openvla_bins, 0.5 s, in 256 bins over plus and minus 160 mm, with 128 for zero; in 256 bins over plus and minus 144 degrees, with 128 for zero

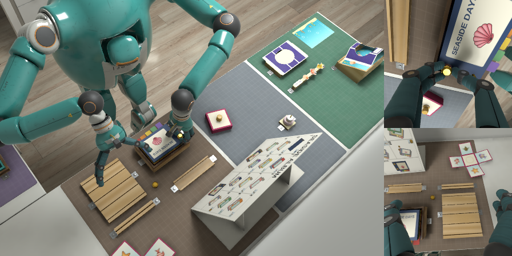R -208 123 1093, 34 83 44, -77 52 -38, 126, tips 0 -93 133, 12 92 135, -12 91 135. L -45 26 1297, -7 48 87, -81 -53 23, 11, tips 0 14 144, 12 -14 146, -12 -12 145. Base. Camera 2016, 6 -49 -87

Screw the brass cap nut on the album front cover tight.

128 128 128 128 128 128 255 128 128 128 128 128 128 128 128 128 131 127 129 124 154 174 0 128 128 128 128 128 128 128 127 129 128 128 128
